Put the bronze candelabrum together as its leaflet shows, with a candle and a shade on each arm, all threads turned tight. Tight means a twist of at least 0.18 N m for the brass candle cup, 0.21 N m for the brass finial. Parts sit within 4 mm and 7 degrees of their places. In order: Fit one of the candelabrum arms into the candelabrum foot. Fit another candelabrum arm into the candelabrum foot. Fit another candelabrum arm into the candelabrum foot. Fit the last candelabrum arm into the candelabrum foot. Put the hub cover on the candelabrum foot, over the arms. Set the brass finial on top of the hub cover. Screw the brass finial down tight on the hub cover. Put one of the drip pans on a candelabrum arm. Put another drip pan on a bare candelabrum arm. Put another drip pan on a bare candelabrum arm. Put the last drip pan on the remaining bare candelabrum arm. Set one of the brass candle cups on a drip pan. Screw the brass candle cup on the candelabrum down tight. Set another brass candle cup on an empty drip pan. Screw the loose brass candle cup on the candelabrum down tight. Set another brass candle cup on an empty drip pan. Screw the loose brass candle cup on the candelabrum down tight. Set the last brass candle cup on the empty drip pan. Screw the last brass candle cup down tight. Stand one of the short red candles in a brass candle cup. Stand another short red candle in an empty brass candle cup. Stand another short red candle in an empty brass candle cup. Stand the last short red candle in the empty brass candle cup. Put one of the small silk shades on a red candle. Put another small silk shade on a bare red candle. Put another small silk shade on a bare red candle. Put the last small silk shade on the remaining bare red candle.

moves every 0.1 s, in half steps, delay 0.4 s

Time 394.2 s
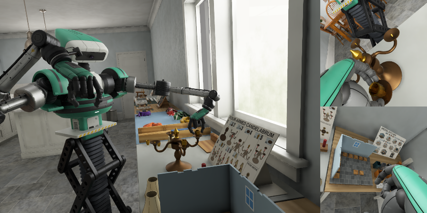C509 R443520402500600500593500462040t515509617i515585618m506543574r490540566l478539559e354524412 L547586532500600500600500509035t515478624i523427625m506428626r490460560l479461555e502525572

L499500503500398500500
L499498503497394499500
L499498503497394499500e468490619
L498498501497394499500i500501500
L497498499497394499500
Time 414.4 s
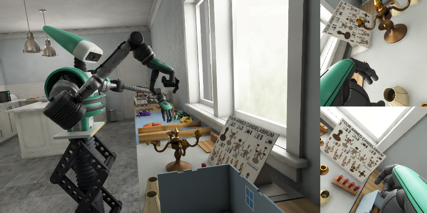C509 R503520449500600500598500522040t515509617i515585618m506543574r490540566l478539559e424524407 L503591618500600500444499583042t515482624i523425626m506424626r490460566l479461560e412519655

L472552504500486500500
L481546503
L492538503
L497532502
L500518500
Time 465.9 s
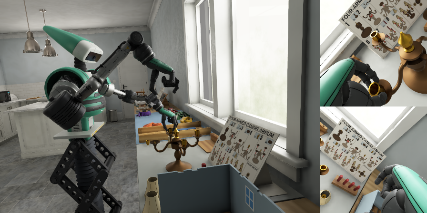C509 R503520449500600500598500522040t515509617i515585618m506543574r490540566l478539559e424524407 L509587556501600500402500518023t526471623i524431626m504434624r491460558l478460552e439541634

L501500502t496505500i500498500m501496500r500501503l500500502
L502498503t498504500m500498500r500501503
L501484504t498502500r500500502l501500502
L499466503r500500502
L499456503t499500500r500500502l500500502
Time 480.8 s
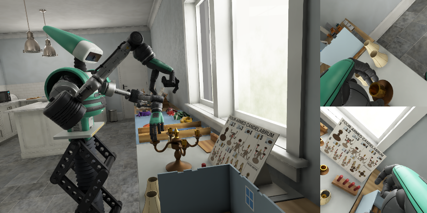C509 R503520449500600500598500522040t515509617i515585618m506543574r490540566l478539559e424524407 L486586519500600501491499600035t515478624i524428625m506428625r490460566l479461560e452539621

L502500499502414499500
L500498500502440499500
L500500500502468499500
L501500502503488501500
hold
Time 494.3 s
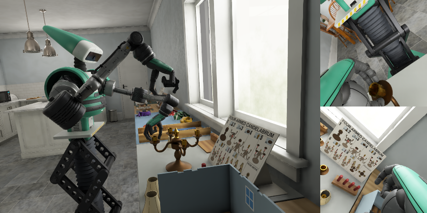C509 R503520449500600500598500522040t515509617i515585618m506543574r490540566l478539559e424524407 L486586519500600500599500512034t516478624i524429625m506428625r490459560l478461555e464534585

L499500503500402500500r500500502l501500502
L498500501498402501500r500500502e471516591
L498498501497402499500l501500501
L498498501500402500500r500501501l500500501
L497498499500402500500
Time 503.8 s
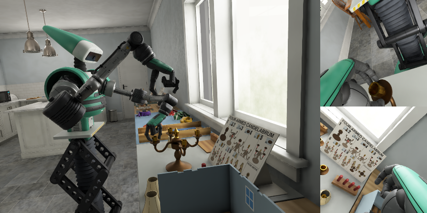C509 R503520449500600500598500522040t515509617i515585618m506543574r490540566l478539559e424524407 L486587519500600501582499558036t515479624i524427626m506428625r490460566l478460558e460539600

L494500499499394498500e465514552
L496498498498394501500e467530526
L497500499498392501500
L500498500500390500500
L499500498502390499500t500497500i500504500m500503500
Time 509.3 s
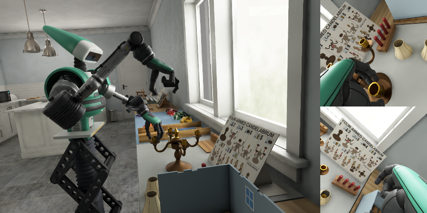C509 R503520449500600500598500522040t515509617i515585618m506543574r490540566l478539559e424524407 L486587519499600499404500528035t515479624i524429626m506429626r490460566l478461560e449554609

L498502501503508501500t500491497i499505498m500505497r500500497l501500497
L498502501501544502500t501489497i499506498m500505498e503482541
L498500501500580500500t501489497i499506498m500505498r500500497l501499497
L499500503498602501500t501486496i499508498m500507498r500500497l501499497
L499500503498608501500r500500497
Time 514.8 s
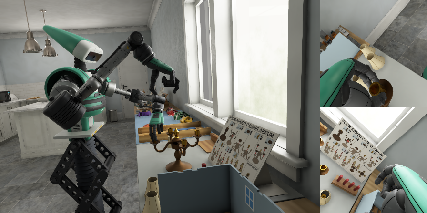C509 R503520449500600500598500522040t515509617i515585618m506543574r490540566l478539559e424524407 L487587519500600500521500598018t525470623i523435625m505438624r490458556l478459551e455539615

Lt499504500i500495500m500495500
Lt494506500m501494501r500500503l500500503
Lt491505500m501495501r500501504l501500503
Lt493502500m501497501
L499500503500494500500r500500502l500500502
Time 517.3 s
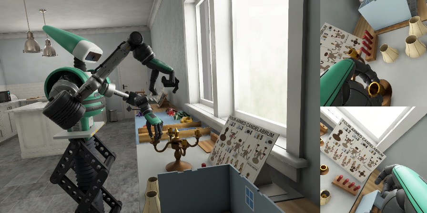C509 R503520449500600500598500522040t515509617i515585618m506543574r490540566l478539559e424524407 L486587520500600500443500582020t519470623i524435625m506437624r491460561l479460555e450541622

L494498494498530501500t489478492i499515496m501505498r500499499l500499499
L493498497498508501500t495491498i500506499m500501499
L492498498500498500500t498500500i500499500m500498500r500501501l500501501
L493498497500496500500t498501500i500499500m500497500
Lt498502500i500498500m500497500
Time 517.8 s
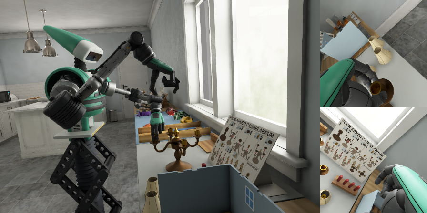C509 R503520449500600500598500522040t515509617i515585618m506543574r490540566l478539559e424524407 L487587519500600500503500600017t528469623i523434625m505441624r490460557l479459551e454538619

Lt499501500i500497500m500498500
L498500501t499504500i500495500m500495500
Lt493506501i500496500m501491501r500500502l501501504
Lt490506501i500498500r500499505l500501503
Lt491503501r500500504
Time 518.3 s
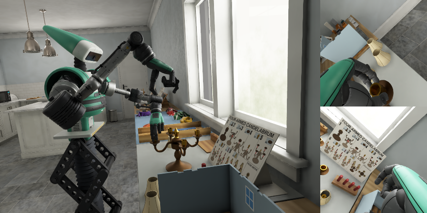C509 R503520449500600500598500522040t515509617i515585618m506543574r490540566l478539559e424524407 L486587519500600499502501600023t527473624i523432625m505438624r490460558l478460552e453538619

L498500501500494500500t495501500l500500502
L498500504500486500500m501499500r500500502
L499500506502460499500t499500500r500500502
L498500504503430501500t499498500i500502500m500501500r500499503l501500503
L497500502500414500500t499492500i500507500m500507500
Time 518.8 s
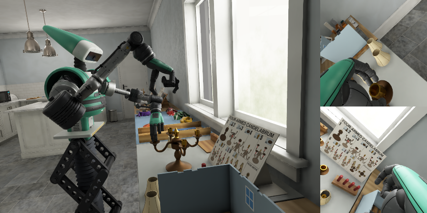C509 R503520449500600500598500522040t515509617i515585618m506543574r490540566l478539559e424524407 L486587519500600500502500600036t517479625i523427625m506429625r491460562l478461555e453538619

L496500498500416500500t499488500i500512500m500511500
L499498498500438500500t500498500i500501500m500501500
L500498500500464500500t501492497i499503498m500502498r499500499l500500499
L501500502499484498500t503480493i498508497m499507496r499500497l500500497
Lt504472489i498514496m499512495r500500497
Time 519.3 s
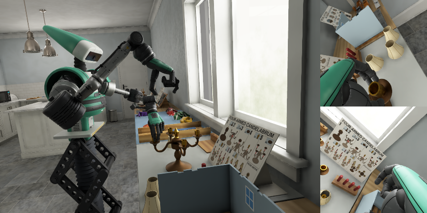C509 R503520449500600500598500522040t515509617i515585618m506543574r490540566l478539559e424524407 L486587520500600500453500588027t515474625i524432626m506432625r491460566l479461559e450540622

L500498500500498500500t504474490i498514496r500500497l501500497
L500498500500502500500t504473489i498516495m500513495r500500497
L502498499500528500500l501499498
L502498499500562500500r500500497l500500498
L502498499500582500500l500500498
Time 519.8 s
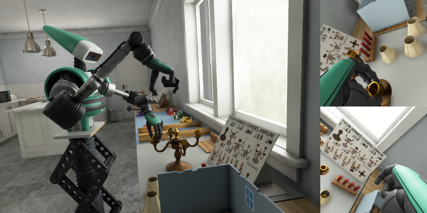C509 R503520449500600500598500522040t515509617i515585618m506543574r490540566l478539559e424524407 L486587520500600500433501574021t514469623i523433625m506434624r490460563l479461557e449542621

L502498496500586500500
L498498494500588500500t497473489m500510496r500499498l500499498
L497498492500588500500t492473490i499517495m500508497
L494498494498564501500t488473490m501506498r500499498
L492496496498530501500t487477492i499515496m501503499l500499499
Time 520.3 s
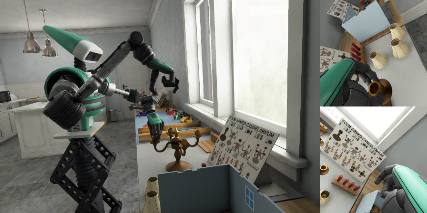C509 R503520449500600500598500522040t515509617i515585618m506543574r490540566l478539559e424524407 L487587520500600500471500596019t522469623i523433625m505437624r490460559l479461553e452537622

L493498497500506500500t495491497i499506498m501500499r499500500l500499500
L491498497500496500500t498501500i499500500m500498500r500500501l500500501
Lt498502500i499499500m500497500l500501501
Lt497502500i500498500m500497500
Lt499501500i500497500m500498500
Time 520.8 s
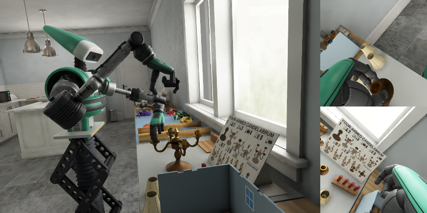C509 R503520449500600500598500522040t515509617i515585618m506543574r490540566l478539559e424524407 L487587519500600500520500598016t530468623i524433626m505442623r490459557l478459551e455537616

Lt499504500i500495500m500495500
L501500502t493506501m501491501r500501504l501501503
Lt489506501i501499500m501492502l501501504
Lt490503501l500500502
L501500502t494501500m501498501r500500502l500500502
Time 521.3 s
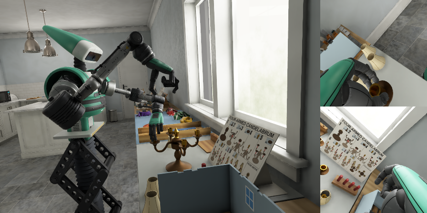C509 R503520449500600500598500522040t515509617i515585618m506543574r490540566l478539559e424524407 L486587519500600500518500598024t528473623i523430625m505437623r490459558l478460552e455537616

Lr500500502
Lt498500500
Lr500500502l500500502
Lr500500502
Lt500495500i500505500m500504500r500500502l501500502
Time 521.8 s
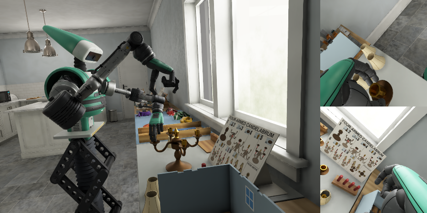C509 R503520449500600500598500522040t515509617i515585618m506543574r490540566l478539559e424524407 L486587519500600500518500598035t517478624i524428625m506428625r490460562l478461556e455537616

L497498502m500505500
L496498505t500495500i500506500m500505500
L498498504t500495500i500504500m500505500
Lt500496499m500502499
Lt501491497i499505498m500504498r500500498l500500498
Lt501486495i499508497m500506497r500500497
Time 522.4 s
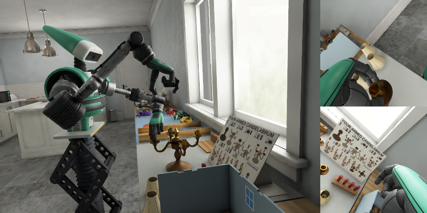C509 R503520449500600500598500522040t515509617i515585618m506543574r490540566l478539559e424524407 L486587520500600500518500598026t515474624i524433626m506433625r490460566l479461559e455537617

Lt501486496l501500497
L501498497t501486496m500506498r500500497
Lr500500497l501500498
Lt501485496i498508498m499507498l500500498
Lr499500497l500500498
Lt500491498i499505499m500504499r500500499l500500499
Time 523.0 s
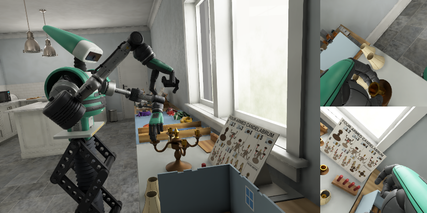C509 R503520449500600500598500522040t515509617i515585618m506543574r490540566l478539559e424524407 L486587520500600500518500598022t516471624i524434625m506434625r491460562l479461556e455537617

Lt500498500i500501500m501500500r500500501l500500501
Lt500501500i501499500m501499500
Lt500501500i500498500m500498500
Lt500501500i500498500m500498500
Lt500502500i500497500m500497500
Lt500503500i500497500m500496500
hold
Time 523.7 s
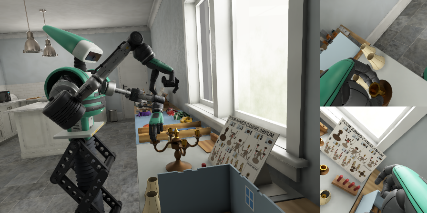C509 R503520449500600500598500522040t515509617i515585618m506543574r490540566l478539559e424524407 L486587519500600500518500598026t516474624i524433625m506433625r491460561l479461555e455537617

Lt500502500i500498500m500498500r500500502l500500502
Lt499502500m500499500l500500503
Lm500499500r500500502
Lr500500502l500500502
Lt500501500l500500502
Lr500500502
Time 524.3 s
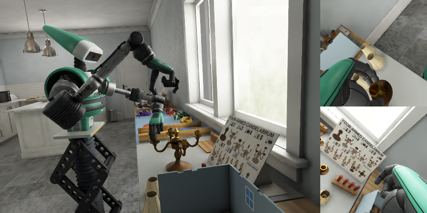C509 R503520449500600500598500522040t515509617i515585618m506543574r490540566l478539559e424524407 L486587519500600500518500598033t516477624i524429625m507429625r491460562l479461556e455537617

hold
hold
hold
L499500498
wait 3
L498498501t500496500i499504500m500504500
L498498504t500495500i499505500m500505500
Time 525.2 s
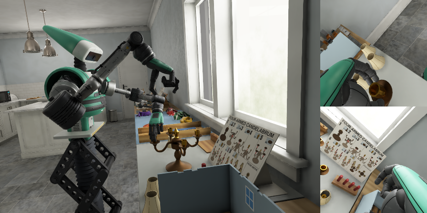C509 R503520449500600500598500522040t515509617i515585618m506543574r490540566l478539559e424524407 L486587519500600500518500598035t515478624i524428625m507428625r491460566l479461560e455537617

Li500505500m500505500
Lt500496500i500505500m500505500
Lt500496500
Lt500495499m500502499l500500499
L500500500t501489497i499505498m499504498r499500498l501500497
L501500497t501486496i499506498m499506497r500500497
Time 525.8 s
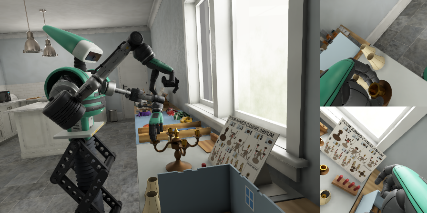C509 R503520449500600500598500522040t515509617i515585618m506543574r490540566l478539559e424524407 L486587519500600500518500598024t515473624i524434626m507434626r491460566l479461560e455537617

Lr500500497l501499497
L501498494t501485496i499508498m500508498r500500497
Lt501484496i499509498r500500497l500500498
Lt500488497i499506499m500505499r500500498l500500498
Lt500495499i500501500m500501499r500500501l501500500
L500500500t500500499i500499500m500498500l500500501
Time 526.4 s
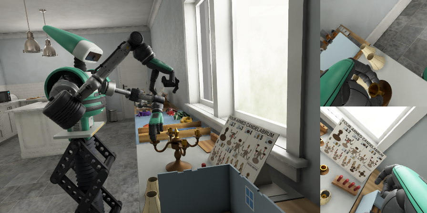C509 R503520449500600500598500522040t515509617i515585618m506543574r490540566l478539559e424524407 L486587519500600500518500598021t516472624i524435625m506435625r490460562l479460556e455537617

Lt500501500i500498500
Lt500501500i500497500m500497500l500500501
Lt500501500i500497500m500497500
Lt499503500i500495500m500495500r500500501
Lt499504500r500500502l500500502
Li500497500m500497500l500501502
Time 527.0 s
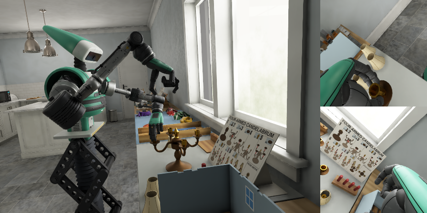C509 R503520449500600500598500522040t515509617i515585618m506543574r490540566l478539559e424524407 L486587519500600500518500598025t516474624i524434626m506434625r491460562l479460555e455537617

Lr500500502l500501502
Ll500500502
Lr500500502
hold
hold
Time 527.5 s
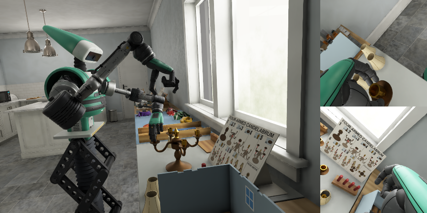C509 R503520449500600500598500522040t515509617i515585618m506543574r490540566l478539559e424524407 L486587519500600500518500598036t515479624i524428626m506428625r491460565l479461558e455537616

L501500502t500503500i500497500m500497500r499499500
L501496504
L501482504
L500466500
L502458499e510476501
L503456501
L514460503500496500500
L528466506501490502500
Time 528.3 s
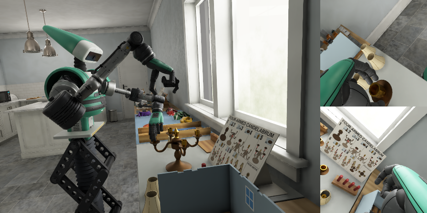C509 R503520449500600500598500522040t515509617i515585618m506543574r490540566l478539559e424524407 L486585520500600500518500598041t515481624i524425626m506425625r490460566l478460559e455536617

L544474509500480500500
L558480512500472500500
L572484515500464500500
L580482517500462500500
L582480516500464500500
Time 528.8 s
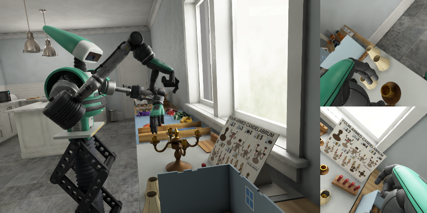C509 R503520449500600500598500522040t515509617i515585618m506543574r490540566l478539559e424524407 L490575520500600500513500599041t515482624i524425626m506425625r490460566l478460559e457531617

L574484514500468500500e511480491
L555496511501474497500e507486493
L539506508501482497500
L519518504500490500500
L507524503500496500500
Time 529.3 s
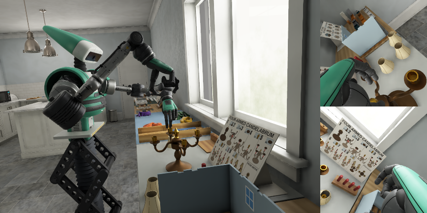C509 R503520449500600500598500522040t515509617i515585618m506543574r490540566l478539559e424524407 L509570524499600500482500598041t515482624i524425626m506425625r490460566l478460559e459528616

L501518502
hold
hold
hold
L497514499
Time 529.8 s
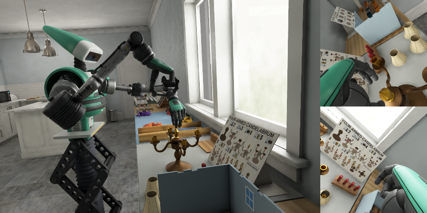C509 R503520449500600500598500522040t515509617i515585618m506543574r490540566l478539559e424524407 L516573526499600500471500596041t515482624i524425626m506425625r490460566l478460559e459529615

L497528499
L498534501
L500530500
L500524500
L500518500
L500510500
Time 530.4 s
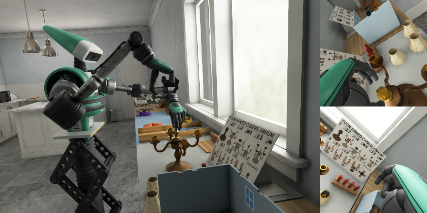C509 R503520449500600500598500522040t515509617i515585618m506543574r490540566l478539559e424524407 L516577526500600500471500596041t515482624i524425626m506425625r490460566l478460559e459531614

hold
hold
Lt500496500i500504500m500502500
Lt500491500i500509500m500508500
Lt500498500i500502500m500502500
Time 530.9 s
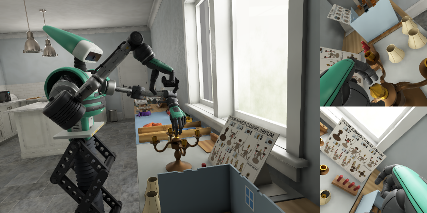C509 R503520449500600500598500522040t515509617i515585618m506543574r490540566l478539559e424524407 L516582526500600500471500596041t515482624i524425626m506425625r490460566l478460559e458533614

Lt500494499i499503499m500503499r500500499
Lt501488497i499506498m500505498r500500497l500500498
Lt501482496i499509498m500508498l501500497
Lt501484496r500500497
Li499507499m500504499r500500497l501499498
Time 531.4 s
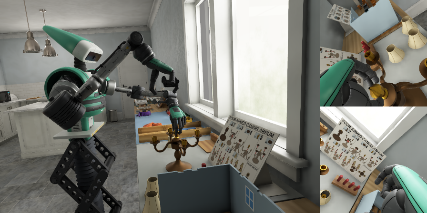C509 R503520449500600500598500522040t515509617i515585618m506543574r490540566l478539559e424524407 L516582526500600500471500596031t515476624i524430625m506429625r490460566l478460559e458533614

Lt501485496i499508498m500505499l501500498
Lr500500497l500500498
Ll500500498
Lr500499497l500500498
hold
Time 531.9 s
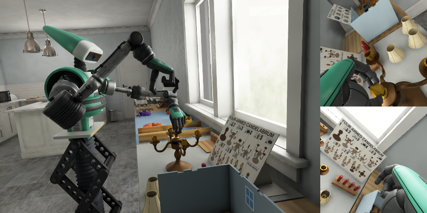C509 R503520449500600500598500522040t515509617i515585618m506543574r490540566l478539559e424524407 L516582526500600500471500596023t515472624i523434625m506435624r490460561l479460555e458533614

Lt501488497i499505499m500503499l500500499
Lt500496499i500502500m500501500r500500501
Lt500501500i500499500m500499500r500501501l500500501
Lt500501500i500499500m500499500
Lt500501500i500498500m500498500
Lt500501500i500497500m500497500
Lt500502500m500497500
Lt500502500
Lm500499500
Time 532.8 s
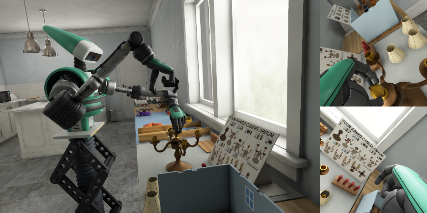C509 R503520449500600500598500522040t515509617i515585618m506543574r490540566l478539559e424524407 L516582526500600500471500596027t515475624i523433625m506434624r490460559l478460554e458532614

Lt500502500i500499500m500498500r500500502l500500502
Li500498500m500498501r500501503l501501503
Lm500498501r500499504l501502503
Lr500499503l501501503
Lm500499500r500499503
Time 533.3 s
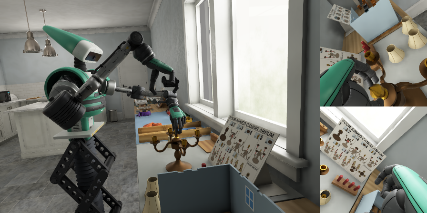C509 R503520449500600500598500522040t515509617i515585618m506543574r490540566l478539559e424524407 L516582526500600500471500596032t515477624i523430625m506430624r490460559l478460554e458532614

Lr500500502
Lt500497500i500502500m500503500r500500502l500499502
L499500503t500492500i500507500m500509500
Lt500488500i500511500m500512500l500500501
L499498503t501498500i500501500m500501500
Lt501490497i499502499m500503498r500500499l500500498
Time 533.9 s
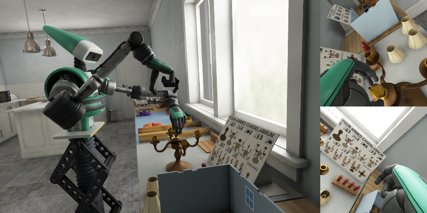C509 R503520449500600500598500522040t515509617i515585618m506543574r490540566l478539559e424524407 L516582526500600500471500596035t515478624i523428625m506428625r490460565l479461559e458532614

L498500501t503478492i499508497m500508495r500500497l501500497
Lt503472489i498514496m499513494
Lr500500497l501499497
L499498498500506500500t503472489i498516495m499515494r500500497
L500498500502534499500m500515494r500500497l500500498
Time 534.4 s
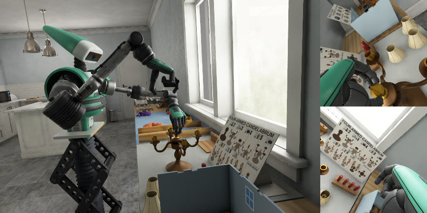C509 R503520449500600500598500522040t515509617i515585618m506543574r490540566l478539559e424524407 L516582526500600500471500596023t515472624i523433625m506434625r490460565l478461559e458533614

L500498500502566499500r500500497l500500498
L500498500500584500500l500500498
L497498499500588500500m500513495r500499497l500499498
L496498501500590500500t494473489m501511495l500499498
L493498500500584500500
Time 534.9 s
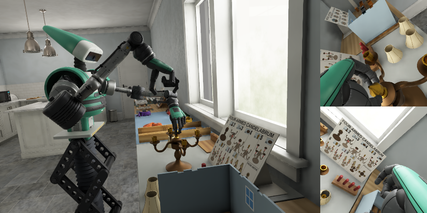C509 R503520449500600500598500522040t515509617i515585618m506543574r490540566l478539559e424524407 L516582526500600501486499599021t517470624i524433625m505435625r490460560l479460555e460533610

L489496502501558502500t485475490i499519494m501508496r499499499l500499499
L489496505t492481494i499515496m501505497
L490496507503504501500t495494499i500505499m500501499r500499500
L490496507502496499500t498501500i500499500m500498500r501501501l500501501e502496513
Lt498501500i500499500m500497500
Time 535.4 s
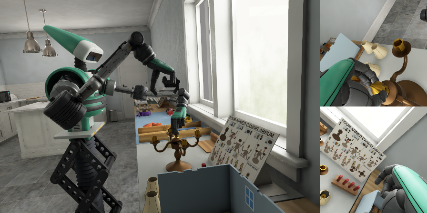C509 R504521449500600500598500522040t515509617i515585618m506543574r490540566l478539559e424524407 L517583525501600499556500583016t529468623i523432625m505441624r490459557l478459552e465530589

L493498504501500502500t498502500i500498500m500497500
Lt499502500i500498500m501497500
Lt497506500i500495500m501494500r500500501l501500501
Lt493507501i501497500m501491500r499500503l501501504
Lt491506501i501500500m502492500r499501504
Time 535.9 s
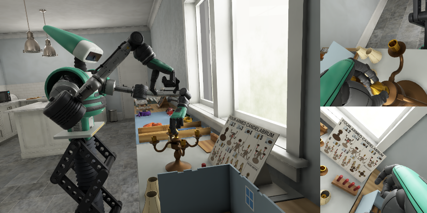C509 R503520449500600500598500522040t515509617i515585618m506543574r490540566l478539559e424524407 L516582526501600500558500582021t529470623i523430626m504437624r491459558l478459552e465530590

L502500503t492503501m501497501r500502503
Lt494501501r500500502l500500502
Lt496501500i500501500r500500502
Lr500500502l500500502
Lr500500502l500500502
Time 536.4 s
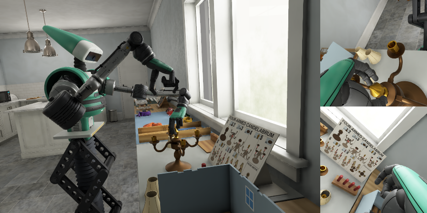C509 R503520449500600500598500522040t515509617i515585618m506543574r490540566l478539559e424524407 L516582526500600500558500581036t520478624i523427626m506427625r490460561l479461556e465530590

hold
L500500500500496500500r500499501
L497498499500490500500r500499501
L496498498500474500500
L497500499500452500500
L498500501500436500500
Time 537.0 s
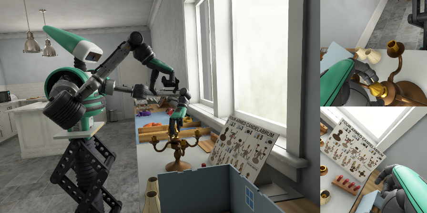C509 R503520449500600500598500522040t515509617i515585618m506543574r490540566l478539559e424524407 L516582526500600500557500582036t515479624i524428626m506428625r490460565l478460559e465530590

L499500503499430498500e480508575
L500500500499426498500t500495500i500506500m500506500
L500498500498422501500t500489500i500512500m500512500
L500498500498434501500t500489500
L500498500498456501500t500496499i499502499m500501499
